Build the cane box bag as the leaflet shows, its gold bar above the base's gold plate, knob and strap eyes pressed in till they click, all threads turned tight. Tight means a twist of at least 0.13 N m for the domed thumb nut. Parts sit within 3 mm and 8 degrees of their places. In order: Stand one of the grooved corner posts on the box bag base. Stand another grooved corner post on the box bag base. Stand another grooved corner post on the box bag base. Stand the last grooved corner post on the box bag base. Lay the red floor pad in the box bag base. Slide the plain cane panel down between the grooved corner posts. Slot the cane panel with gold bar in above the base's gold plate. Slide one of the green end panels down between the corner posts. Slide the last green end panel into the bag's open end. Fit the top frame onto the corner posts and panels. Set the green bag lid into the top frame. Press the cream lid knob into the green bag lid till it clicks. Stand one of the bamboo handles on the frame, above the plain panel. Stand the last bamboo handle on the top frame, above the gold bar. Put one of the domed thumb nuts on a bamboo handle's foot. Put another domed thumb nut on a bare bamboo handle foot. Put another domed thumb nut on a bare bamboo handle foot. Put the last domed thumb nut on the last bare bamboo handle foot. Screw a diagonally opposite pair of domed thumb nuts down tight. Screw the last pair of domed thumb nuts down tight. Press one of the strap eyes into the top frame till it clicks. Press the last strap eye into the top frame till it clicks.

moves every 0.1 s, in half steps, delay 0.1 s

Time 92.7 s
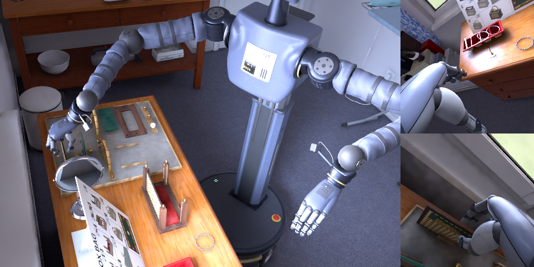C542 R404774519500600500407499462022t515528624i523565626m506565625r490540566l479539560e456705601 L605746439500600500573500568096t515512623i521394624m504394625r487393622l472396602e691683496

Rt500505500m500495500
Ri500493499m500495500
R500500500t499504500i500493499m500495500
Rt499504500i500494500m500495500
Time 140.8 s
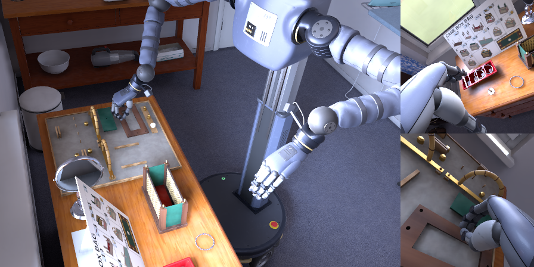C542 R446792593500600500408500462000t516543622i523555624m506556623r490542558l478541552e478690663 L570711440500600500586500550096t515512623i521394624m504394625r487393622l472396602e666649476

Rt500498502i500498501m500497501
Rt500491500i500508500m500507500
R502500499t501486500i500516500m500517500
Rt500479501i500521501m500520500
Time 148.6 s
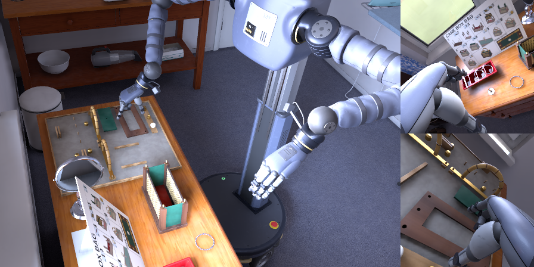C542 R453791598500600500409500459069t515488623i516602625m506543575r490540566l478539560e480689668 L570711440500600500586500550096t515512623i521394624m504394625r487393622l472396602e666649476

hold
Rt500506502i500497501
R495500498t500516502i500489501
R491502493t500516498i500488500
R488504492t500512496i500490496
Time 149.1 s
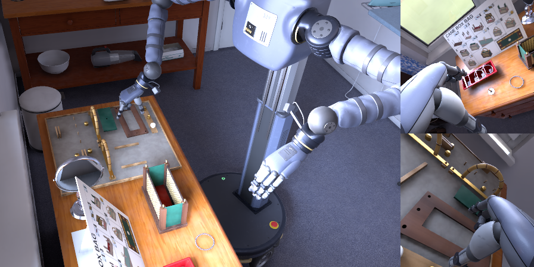C542 R453792598500600500409500459055t515499625i515594626m506544575r490540566l478539560e480690667 L570711440500600500586500550096t515512623i521394624m504394625r487393622l472396602e666649476

R486504493t500508490i500490487
R486502493t501510485i501489483
R485502491t501511487i501490487
R486502493t500509493i500494496
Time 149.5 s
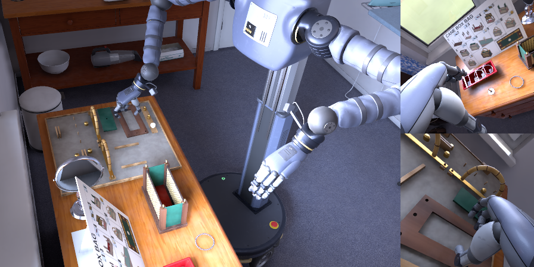C542 R450792596500600500409500459032t516514611i516578610m506544575r490540566l478539560e480690666 L570711440500600500586500550096t515512623i521394624m504394625r487393622l472396602e666649476

R488504492t499502499i499500501m500500499r500500499l501500499
R488504492t500502499i500498499r500501500l501500500
R486502493t500501499i500497498
R491500495t501503498i501494497m500500498r500500499l500500499
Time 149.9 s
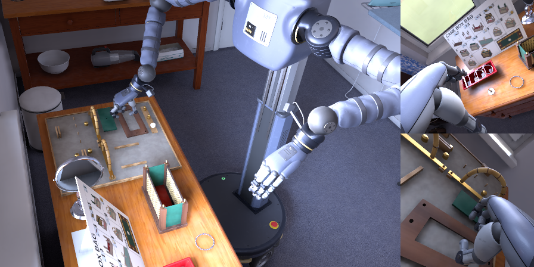C542 R447793594500600500409500459025t516519607i516574608m506544574r490540566l479539559e479691664 L570711440500600500586500550096t515512623i521394624m504394625r487393622l472396602e666649476

Rt500500499i500498500m500500501r500500501l500501500
Rm500500501r500500501l500501500
Rt500502500i500498500m500500499r500500499l500500499
R500502500t500501501i500500501m500500501r500499500l500499500
R502514504t500502500i500498499m500499500r500500499
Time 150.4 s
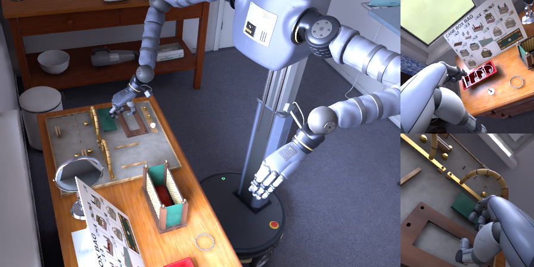C542 R446793593500600500409500459021t516522606i517570607m506544573r490540565l478539559e479692663 L570711440500600500586500550096t515512623i521394624m504394625r487393622l472396602e666649476

R503526507502498499500i500501500m500500501r500500501
R504528505
R503524503t501500500
R503518501
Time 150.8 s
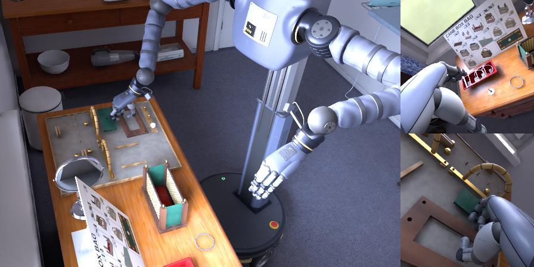C542 R447798594500600501409500458019t516523606i517571607m506543574r490540566l478539559e480695662 L570711440500600500586500550096t515512623i521394624m504394625r487393622l472396602e666649476

R502512499
R503508501
R501506502i500501501
R502506504
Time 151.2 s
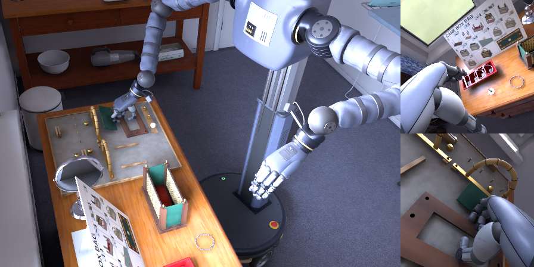C542 R447800595500600500409500458019t517523606i517571607m506544574r490540566l478539559e481696661 L570711440500600500586500550096t515512623i521394624m504394625r487393622l472396602e666649476

R503506503i500502501
hold
R503502501
hold
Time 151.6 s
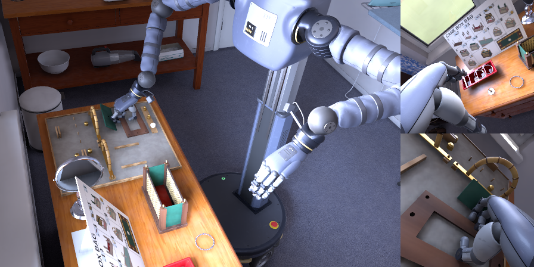C542 R448801595500600501409500458020t517523606i517572608m506544574r490540566l478539559e481696662 L570711440500600500586500550096t515512623i521394624m504394625r487393622l472396602e666649476

hold
Rt500502500i500498500
Rt500505500i500495500
hold
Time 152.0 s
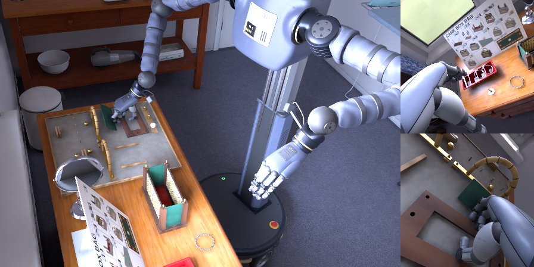C542 R448801595500600501409500458019t517524606i517571608m506544574r490540566l478539559e481696662 L570711440500600500586500550096t515512623i521394624m504394625r487393622l472396602e666649476

Ri500495500
R500500500i500495500
Rt500501500i500495500
Rt501502500i501495500
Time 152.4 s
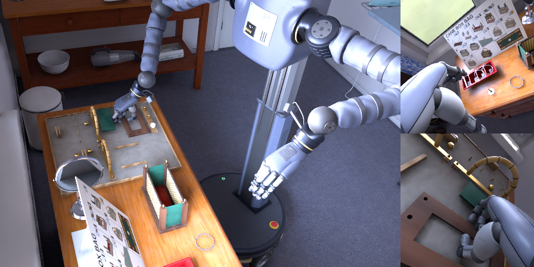C542 R448801595500600501409500458012t517528606i517565608m506544574r490540566l478539559e481696662 L570711440500600500586500550096t515512623i521394624m504394625r487393622l472396602e666649476

Rt500499500i500499500
Rt500501499i500498499m500500499r500500499
Rt500504499i501496498m500500497r500500497l501501498
R500502500t500506498i501495497m500500497l501501497
Rt500505498m500500497r500500497
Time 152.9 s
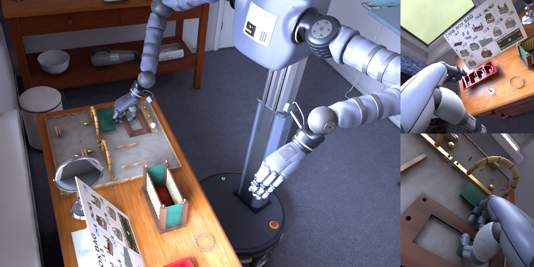C542 R448801595500600501409500458010t517529606i518564608m506544572r490540564l479539557e481696662 L570711440500600500586500550096t515512623i521394624m504394625r487393622l472396602e666649476

Rt501506498i501493498m500500497r500500497l501500498
Rm500500497r500500497l501501498
Rm500500497r500500497l500500498
Ri501493497m500500497r500500497l500500498
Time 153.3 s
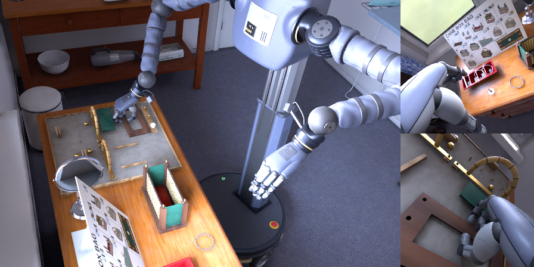C542 R448801595500600501409500458010t517529606i518564608m506544568r490540560l479540555e481696662 L570711440500600500586500550096t515512623i521394624m504394625r487393622l472396602e666649476

hold
Rm500500497r500501498l500501498
hold
R500500500
Rm500501498r500501499l500501499
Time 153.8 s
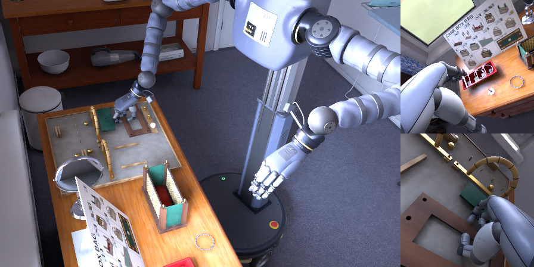C542 R448801595500600501409500458010t517529607i518564608m506544564r490541558l478541552e481696662 L570711440500600500586500550096t515512623i521394624m504394625r488393622l472396602e666649476

R500498500
R500492500
R498488501r499501499
R498486501
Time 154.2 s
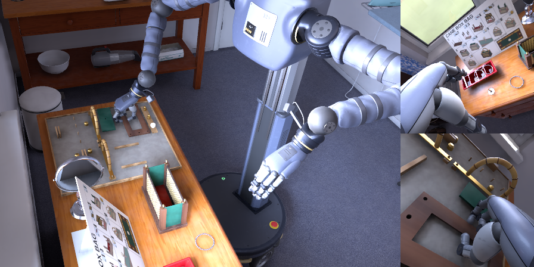C542 R448800595500600501409500458010t518529607i518563608m506545562r490542557l478542551e481695662 L570711440500600500586500550096t515512623i521394624m504394625r487393622l472396602e666649476

R500484500
R500482500
R499480498
R499486498
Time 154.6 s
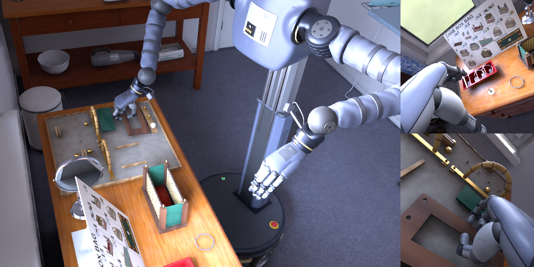C542 R448796595500600501409500458010t518529607i518563608m506545562r490542556l478542551e480693664 L570711440500600500586500550096t515512623i521394624m504394625r487393622l472396602e666649476

hold
hold
R502486495
R504470485
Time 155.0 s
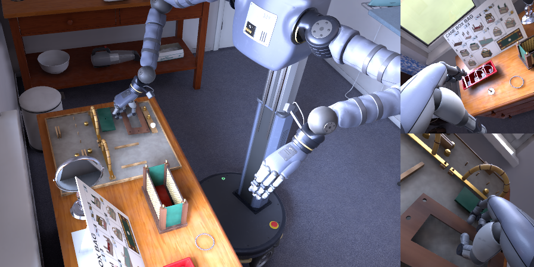C542 R448794594500600501409500458010t518529607i518563608m506545562r490542556l478542551e480692664 L570711440500600500586500550096t515512623i521394624m504394625r487393622l472396602e666649476

R511460469499500498500
R514456452
R519456438499500498500t499506496r500501499
R522458430e486506467
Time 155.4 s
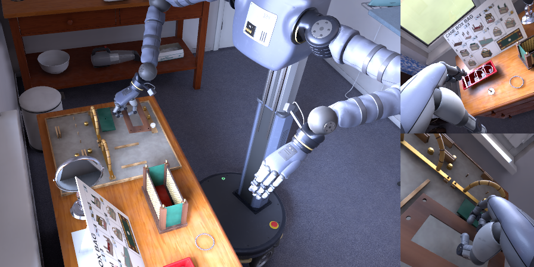C542 R451785585501600500409501458010t518529607i518563608m506545562r490542556l478542551e478691662 L570711440500600500586500550096t515512623i521394624m504394625r487393622l472396602e666649476

R522462425501500497500e485508459
R524464424e485512454
R526464424498500496500
R526466424498500496500
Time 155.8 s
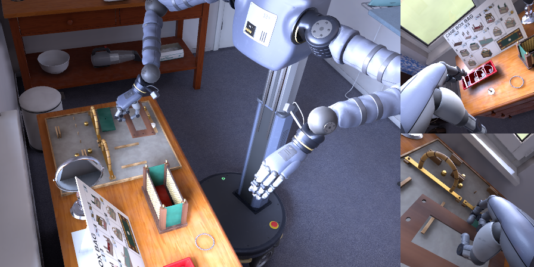C542 R456777568503600500409502458010t518529607i518563608m506545562r490543556l478542551e475694653 L570711440500600500586500550096t515512623i521394624m504394625r487393622l472396602e666649476

R523468423
R523470421501500497500
R523472421500500496500
R525472420e495510433
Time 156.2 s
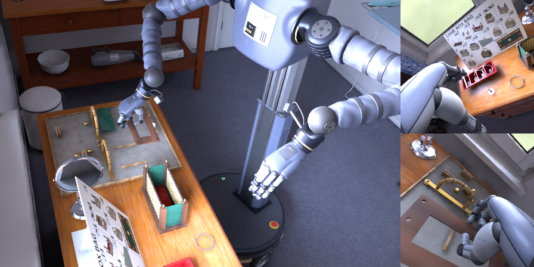C542 R461770551505600500409505458010t518529607i518564608m506545562r490543556l478542551e474698639 L570711440500600500586500550096t515512623i521394624m504394625r487393622l472396602e666649476

R525474422498500496500e496506430
R525474422
R525474420500500496500
R525476420
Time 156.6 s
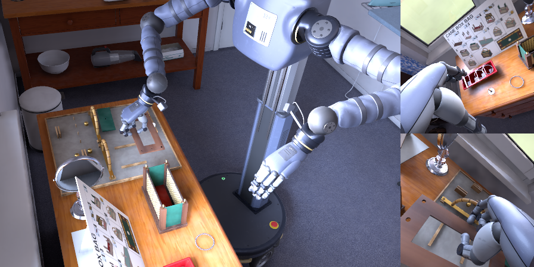C542 R467765533508600499409507458010t518529607i518564608m506545562r490543556l478542551e474700624 L570711440500600500586500550096t515512623i521394624m504394625r487393622l472396602e666649476

R525478420499500498500
R526480419499500498500e513498423
R526482419498500496500e515494422
R525482420
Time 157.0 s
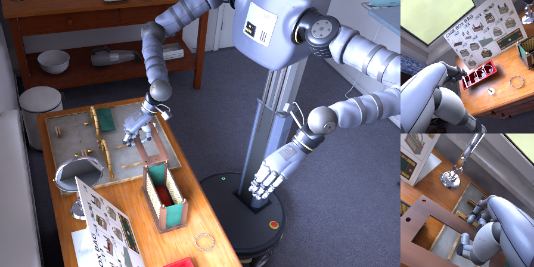C542 R472760516510599499410509458010t518529607i518564608m506545562r490543556l478542551e477700606 L570711440500600500586500550096t515512623i521394624m504394625r487393622l472396602e666649476

R526484419499500498500
R526488417499500498500
R526494417499500498500
R526502419499500498500
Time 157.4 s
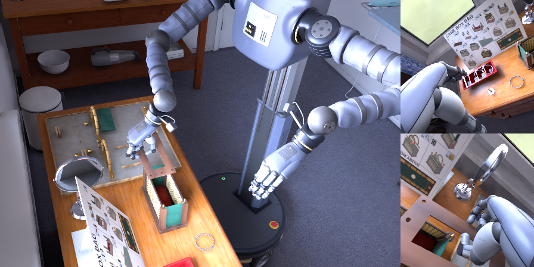C542 R478758497512599499410510458010t518529607i518564608m506545562r490543556l478542551e484699589 L570711440500600500586500550096t515512623i521394624m504394625r487393622l472396602e666649476

R524514429e544488429
R519524442e542488441
R511530465e531490461
R504528485e515490478
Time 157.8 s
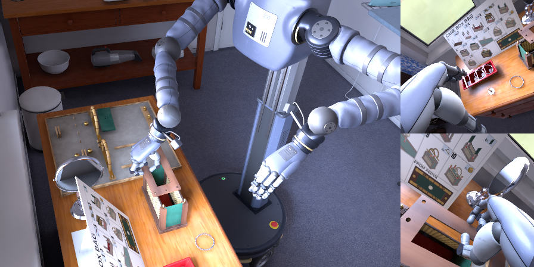C542 R482763485512599499410511458010t518529607i518564608m506545562r490543556l478542551e493696576 L570711440500600500586500550096t515512623i521394624m504394625r488393622l472396602e666649476

R498516496
hold
R501502502499500498500
hold
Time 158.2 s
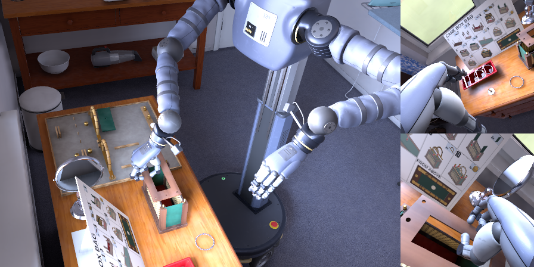C542 R482765484513599499410511458010t518529607i518564608m506545562r490543556l478542551e494696574 L570711440500600500586500550096t515512623i521394624m504394625r487393622l472396602e666649476

hold
R507502497498500501500
R517504493496500502500e503496492
R523504492496502502500e504492489
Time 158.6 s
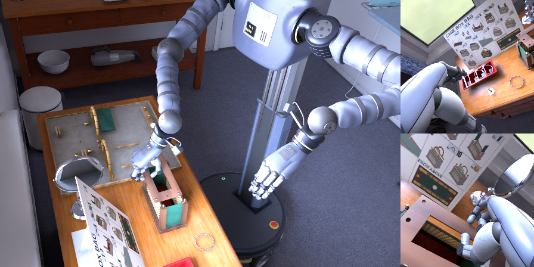C542 R484766483512599497410510458010t518529607i518564608m506545562r490543556l478542551e494696574 L570711440500600500586500550096t515512623i521394624m504394625r487393622l472396602e666649476

R522504491496502502500e507494491
R521504493
R517502495498502501500
R511502495
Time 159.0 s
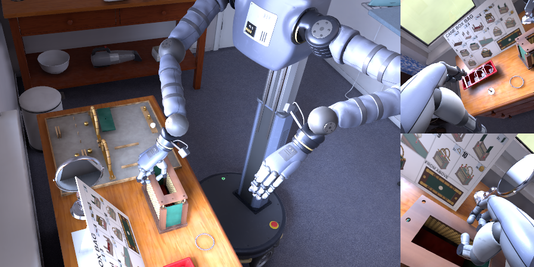C542 R488766482511599495409508459010t518529607i518564608m506545562r490543556l478542551e496695572 L570711440500600500586500550096t515512623i521394624m504394625r487393622l472396602e666649476

R506504498
R502504499
R501504502
R501506502
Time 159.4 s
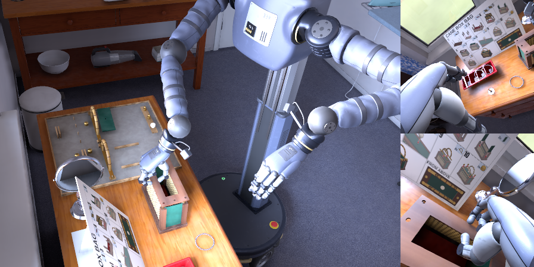C542 R489767481511599495409508459010t518529607i518564608m506545562r490543556l478542551e497696572 L570711440500600500586500550096t515512623i521394624m504394625r487393622l472396602e666649476

R498506501t498506496
R500506500
R500506500
hold
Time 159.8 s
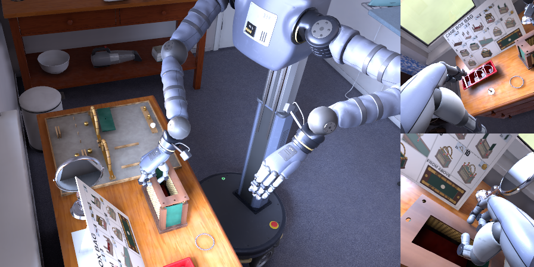C542 R489769481511599495409508460010t517529607i518564608m506545562r490543556l478542551e498696571 L570711440500600500586500550096t515512623i521394624m504394625r487393622l472396602e666649476

hold
hold
R500496500502500504500
R500490500504500505500
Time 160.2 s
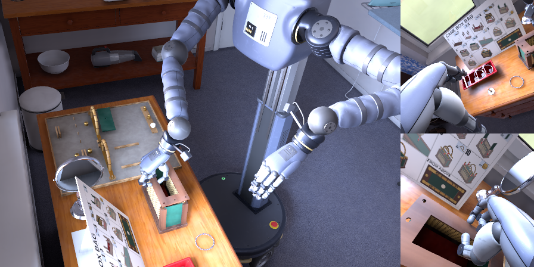C542 R489769481510599496409508460010t517529607i518564608m506545562r490543556l478542551e498696571 L570711440500600500586500550096t515512623i521394624m504394625r487393622l472396602e666649476

R502486499509500505500
R500488500509500505500
R489490505
R474492511501502502500
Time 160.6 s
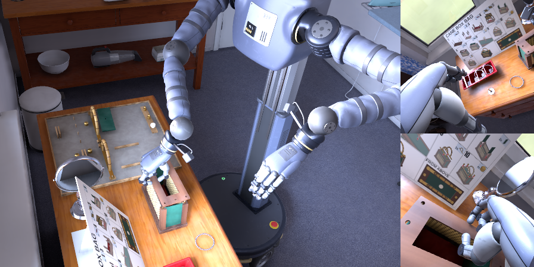C542 R488766481507600500409507460010t516529606i518564608m506545562r490543556l478542551e499695569 L570711440500600500586500550096t515512623i521394624m504394625r487393622l472396602e666649476

R467494514
R471496513500502500500
R482496508
hold
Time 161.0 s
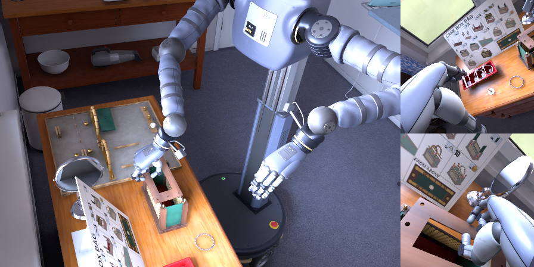C542 R482766484507600500408506461010t516529606i518564608m506545562r490543556l478542551e495694572 L570711440500600500586500550096t515512623i521394624m504394625r487393622l472396602e666649476

hold
hold
R509502496499502498500
R517502495497504497500
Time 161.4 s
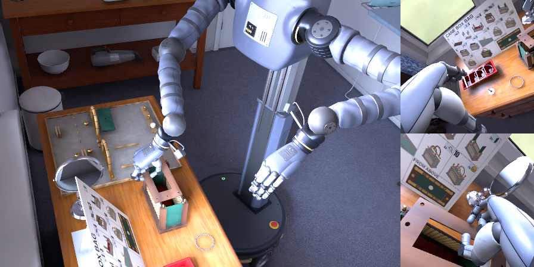C542 R483766483507600500408507462010t516529606i518564608m506545562r490543556l478542551e496694571 L570711440500600500586500550096t515512623i521394624m504394625r487393622l472396602e666649476

R521502493495504498500
R521502493495504498500
R521504493497504497500
R517504495497504497500t501505497
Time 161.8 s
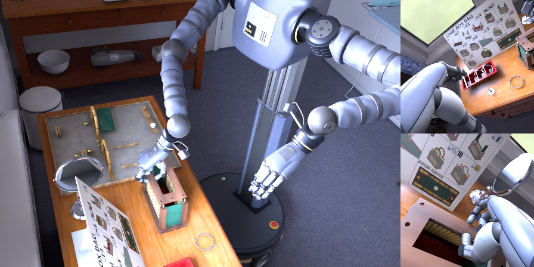C542 R488766482509600496407507465010t516529606i518564608m506545562r490543556l478542551e498695571 L570711440500600500586500550096t515512623i521394624m504394625r487393622l472396602e666649476

R509504496
R506502498
R502502499
R500504500
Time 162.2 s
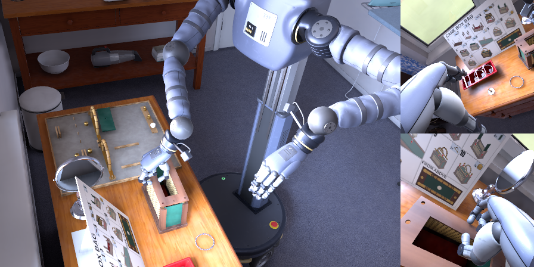C542 R489767481510599495406507465010t517529607i518564608m506545562r490543556l478542551e499696570 L570711440500600500586500550096t515512623i521394624m504394625r487393622l472396602e666649476

R498506501
R501506502
R501508502
R498510501
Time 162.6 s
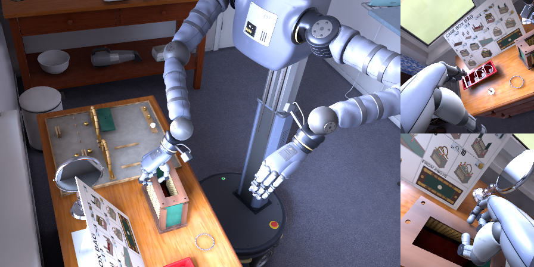C542 R489768481510599495406507465010t517530606i517564609m506545562r490543556l478542551e500696570 L570711440500600500586500550096t515512623i521394624m504394625r487393622l472396602e666649476

Re497496499
hold
R498504501
hold
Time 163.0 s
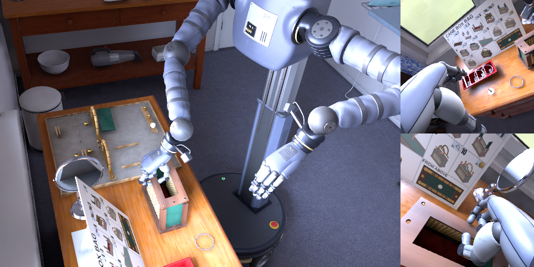C542 R489769481510599495407507465010t517530605i517565609m506545562r490543556l478542551e499696570 L570711440500600500586500550096t515512623i521394624m504394625r487393622l472396602e666649476

R498502501498500501500
R498500501495500504500
R501494502492500508500
R501490502491500510500
R499490503491500508500
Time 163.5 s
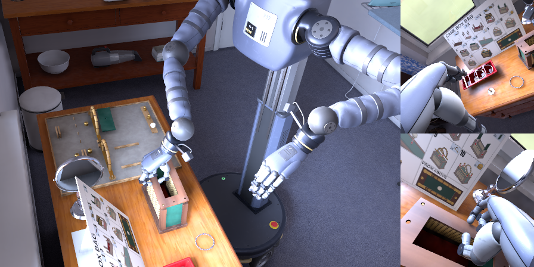C542 R489768481506599491406502465010t517530606i517564608m506545562r490543556l478542551e498697572 L570711440500600500586500550096t515512623i521394624m504394625r487393622l472396602e666649476

R488490507493498505500
R476492510
R468494512500498500500
R471494513
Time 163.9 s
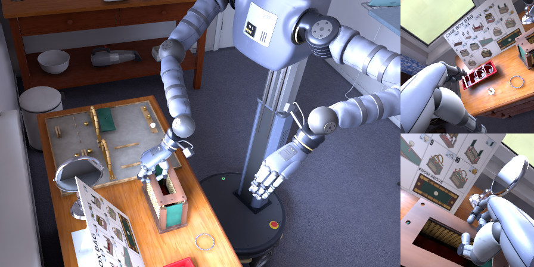C542 R486766482502599488407498464010t517530606i517564608m506545562r490543556l478542551e494697575 L570711440500600500586500550096t515512623i521394624m504394625r487393622l472396602e666649476

R482496508500498500500
R494498502
hold
hold
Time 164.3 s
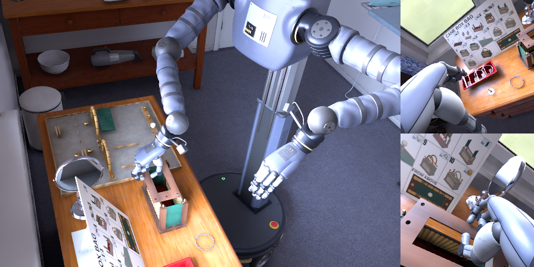C542 R482766484503599488407498463010t517530606i517564608m506545562r490543556l478542551e492697577 L570711440500600500586500550096t515512623i521394624m504394625r487393622l472396602e666649476

R510500498
R517502495499500498500
R521504493498500496500
R520504491
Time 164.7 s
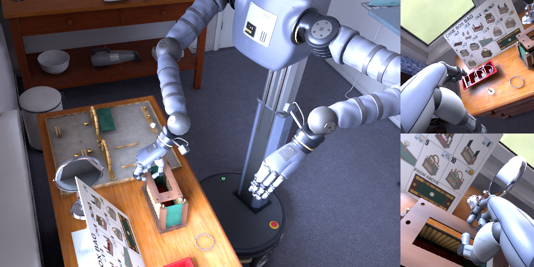C542 R485766483503599487407498463010t517530606i517564608m506545562r490543556l478542551e494697576 L570711440500600500586500550096t515512623i521394624m504394625r487393622l472396602e666649476

R520502491499500498500
R517502495
R510502498499500498500
R504502498
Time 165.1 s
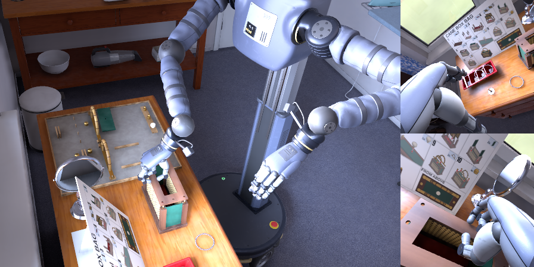C542 R489767481505599487407499463010t517530606i517564608m506545562r490543556l478542551e496698574 L570711440500600500586500550096t515512623i521394624m504394625r487393622l472396602e666649476

R502504499e500494496
R503506501
R500504500
R500506500
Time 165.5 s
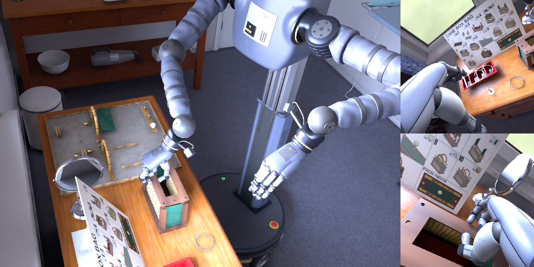C542 R489768481505599486407500463010t517530606i517564608m506545562r490543556l478542551e496697574 L570711440500600500586500550096t515512623i521394624m504394625r487393622l472396602e666649476

R500506500
R501506502
R501504502
hold
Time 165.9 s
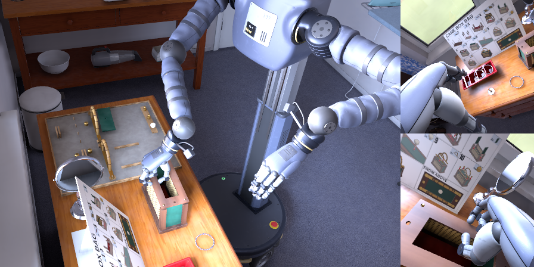C542 R489769481505599486407500463010t517530606i517564608m506545562r490543556l478542551e497698574 L570711440500600500586500550096t515512623i521394624m504394625r487393622l472396602e666649476

hold
R498496501497500497500
R499490503493500494500
R499488503492500492500
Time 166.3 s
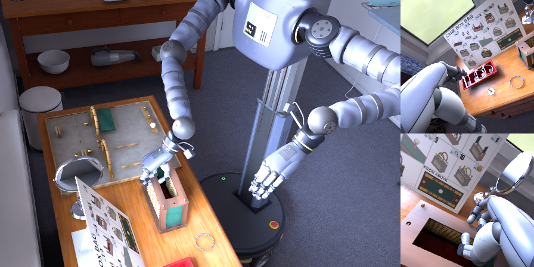C542 R489768481506599485407500463010t517530606i517564608m506545562r490543556l478542551e495698575 L570711440500600500586500550096t515512623i521394624m504394625r487393622l472396602e666649476

R499488503492500492500
R488490507494500496500
R474492511
R468494512
